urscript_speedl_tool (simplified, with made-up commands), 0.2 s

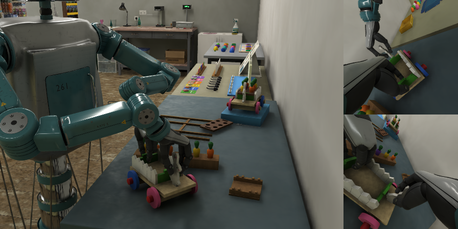R 9 446 851, 1 100 0, 83 -1 56, 12, tips 16 34 125, 24 62 125, 7 61 125. L -82 470 983, 0 100 0, -56 0 83, 8, tips 15 -30 125, 15 -64 126, 6 -43 74. Base. Camera 1403, 0 32 95, 100 0 0

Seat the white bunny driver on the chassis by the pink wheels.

right: speedl(in_tool([0.001, 0.000, 0.009, 0.00, 0.00, 0.00]), a=5)
right: rq_move(205)
right: set_thumb([0.000, 0.000, 0.000])
right: set_index([0.000, -0.005, 0.000])
right: set_middle([0.000, 0.000, 0.000])
left: speedl(in_tool([0.001, 0.001, 0.001, 0.00, 0.00, 0.00]), a=5)
left: rq_move(253)
left: set_thumb([0.000, -0.010, 0.000])
left: set_index([0.002, 0.016, 0.001])
left: set_middle([0.000, 0.000, 0.000])
set_base([0.000, 0.000, 0.00])
